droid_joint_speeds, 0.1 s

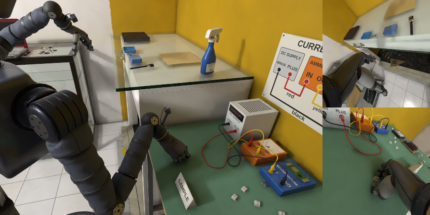R joints -1 16 8 124 -22 -109 84, 407 -420 -4, 26 -3 -97, -9 -100 0, 6, tips 18 31 106, 18 60 108, 7 44 65, -10 42 58, -21 41 53. L joints 100 49 -68 108 74 -97 55, 537 207 339, 0 0 -100, -100 0 0, 96, tips 15 12 123, 21 -106 124, 4 -106 125, -13 -107 122, -28 -104 102. Torso joints 703. Camera -150 -615 599, 76 39 -52, 47 -88 2

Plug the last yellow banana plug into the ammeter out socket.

[0.00, 0.00, 0.01, 0.01, 0.00, 0.00, 0.00, 0.97, 0.000, 0.000, 0.000, -0.008, 0.019, 0.015, 0.000, 0.000, 0.000, 0.000, 0.000, 0.000, 0.000, 0.000, 0.000, 0.00, 0.00, 0.00, 0.00, 0.00, 0.00, 0.00, 0.00, 0.000, 0.000, 0.000, 0.000, 0.000, 0.000, 0.000, 0.000, 0.000, 0.000, 0.000, 0.000, 0.000, 0.000, 0.000, 0.000]
